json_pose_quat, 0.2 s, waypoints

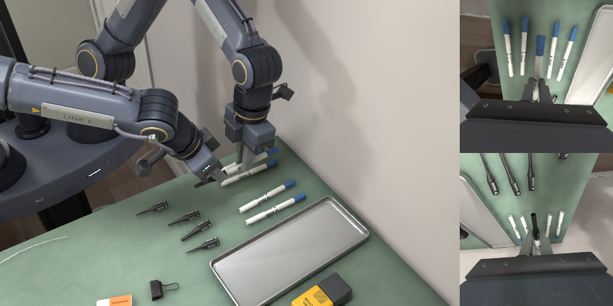R 477 218 102, 7 47 -88, -99 15 0, 14. L 486 282 99, -1 -10 -99, 99 -14 0, 11. Camera 947 -128 728, -56 45 -70, 64 77 -1
{"right": {"position": [0.477, 0.218, 0.102], "rotation": [0.186, -0.633, 0.734, 0.161], "gripper": 0.014}, "left": {"position": [0.486, 0.282, 0.099], "rotation": [0.036, 0.753, 0.656, -0.038], "gripper": 0.011}}

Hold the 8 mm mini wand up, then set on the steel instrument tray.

{"right": {"position": [0.476, 0.215, 0.102], "rotation": [0.186, -0.634, 0.734, 0.158], "gripper": 0.000}, "left": {"position": [0.486, 0.280, 0.099], "rotation": [0.038, 0.753, 0.656, -0.041], "gripper": 0.000}}
